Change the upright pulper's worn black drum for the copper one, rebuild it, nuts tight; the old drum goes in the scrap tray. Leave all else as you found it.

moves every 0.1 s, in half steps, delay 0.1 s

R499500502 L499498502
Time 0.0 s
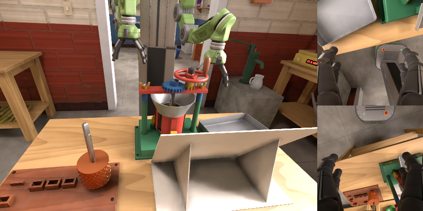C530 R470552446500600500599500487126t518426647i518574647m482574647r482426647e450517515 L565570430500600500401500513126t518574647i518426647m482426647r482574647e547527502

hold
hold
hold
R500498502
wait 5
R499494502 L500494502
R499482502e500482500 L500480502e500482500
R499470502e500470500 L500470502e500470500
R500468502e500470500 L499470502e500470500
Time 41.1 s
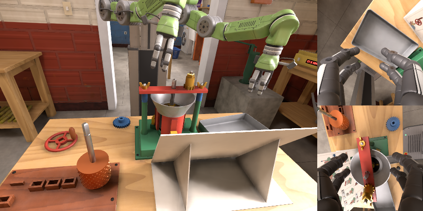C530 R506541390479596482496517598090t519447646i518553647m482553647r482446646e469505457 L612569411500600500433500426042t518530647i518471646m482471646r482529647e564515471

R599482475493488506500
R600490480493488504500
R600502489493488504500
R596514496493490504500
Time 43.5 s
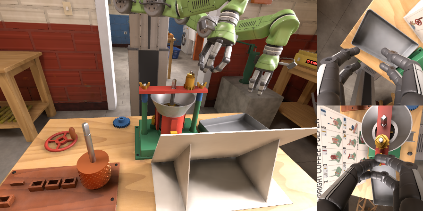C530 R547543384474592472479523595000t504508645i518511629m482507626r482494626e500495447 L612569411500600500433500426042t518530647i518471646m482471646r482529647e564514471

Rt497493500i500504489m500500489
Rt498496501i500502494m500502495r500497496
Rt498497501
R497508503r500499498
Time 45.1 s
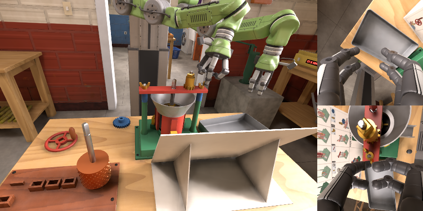C530 R548555392474592471479523595000t500497648i518511608m482511608r482489608e500502451 L612569411500600500433500426042t518530647i518471646m482471646r482529647e564514471

R445498494t501505498
R459498465t501504499e487494480
R488500447t501501500e512474464
R520500452t501498501
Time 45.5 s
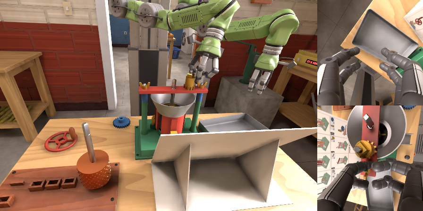C530 R540555389474592472479523595000t500504645i518511608m482511608r482489608e493506452 L612569411500600500433500426042t518530647i518471646m482471646r482529647e564514471

R543500473t500496502
R550496505t499495503
R540496540t499495502
R509496555500500498500
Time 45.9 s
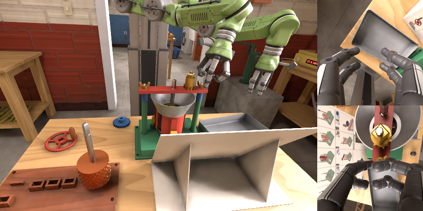C530 R549555385473592472479523595000t501500648i518511608m482511608r482489608e501499447 L612569410500600500433500426042t518530647i518471646m482471646r482529647e564515471

R474496555t499501499
R452496532
R442498499t500505498
R456500469t501506498
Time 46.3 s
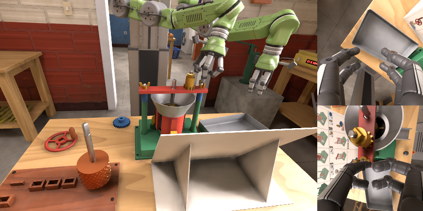C530 R544555394475592471479523595000t499496648i518511608m482511608r482489608e496504453 L612569411500600500433500426042t518530647i518471646m482471646r482529647e564515471

R479500447
R512500448
R540500468
R549498499t500496501
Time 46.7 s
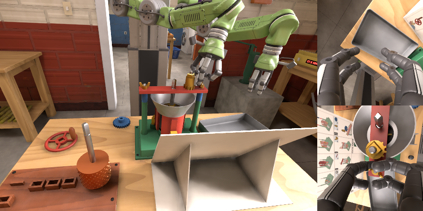C530 R542555384473592472479523595000t501504645i518511608m482511608r482489608e496503449 L612569411500600500433500426042t518530647i518471646m482471646r482529647e564514471

R543494533t500495501
R518494551t499497501
R484496555t499500500
R458498539
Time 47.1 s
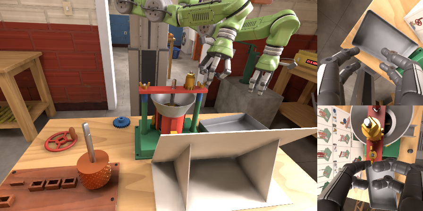C530 R550555390474592472479523595000t500496648i518511608m482511608r482489608e501500449 L613569411500600500433500426042t518530647i518471646m482471646r482529647e564515471

R443500509t500505498
R450500479t501506498
R470500452t501505498
R504500446
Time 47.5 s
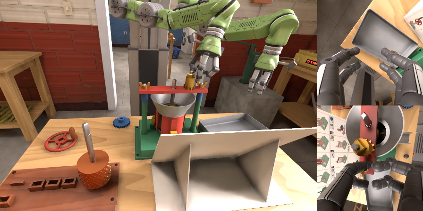C530 R540554391474592472479523595000t500503645i518511608m482511608r482489608e493506453 L612569411500600500433500426042t518530647i518471646m482471646r482529647e564514471

R534500459
R547498489t500496502
R547496524t499496502
R526496549t499496502
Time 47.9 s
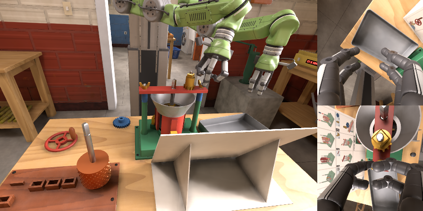C530 R547555384473592472479522595000t501501646i518511608m482511608r482489608e500499447 L612569411500600500433500426042t518530647i518471646m482471646r482529647e564515471

R493496557
R465496545t499502499
R446498517
R447500486t500505498
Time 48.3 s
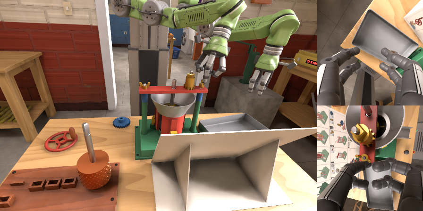C530 R546554394474592471479523595000t499496648i518511608m482511608r482489608e498503453 L612569411500600500433500426042t518530647i518471646m482471646r482529647e564515471

R463500457t501505498
R493500446
R526500453
R544498479t500496502
